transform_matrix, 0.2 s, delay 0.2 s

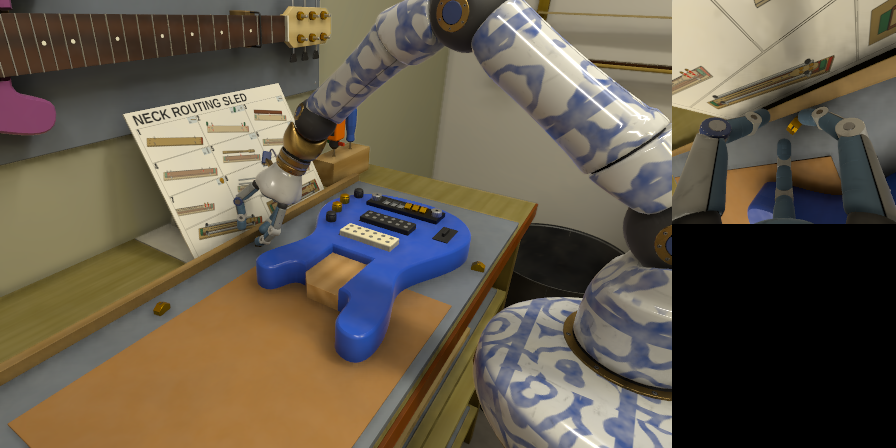R 696 -9 44, 39 25 -89, -74 -48 -47, 38, tips 0 -27 147, 24 14 146, -24 14 146. Base. Camera 139 558 459, 49 -75 -45, -83 -56 3
matrix: 0.542 -0.744 0.390 0.696 -0.840 -0.479 0.254 -0.009 -0.002 -0.465 -0.885 0.044; gripper: 0.038; thumb: 0.000 -0.027 0.147; index: 0.024 0.014 0.146; middle: -0.024 0.014 0.146
base: 0.000 0.000 0.000

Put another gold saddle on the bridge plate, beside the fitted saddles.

matrix: 0.542 -0.744 0.390 0.696 -0.840 -0.479 0.253 -0.009 -0.001 -0.465 -0.885 0.036; index: 0.023 0.014 0.146; middle: -0.024 0.014 0.147
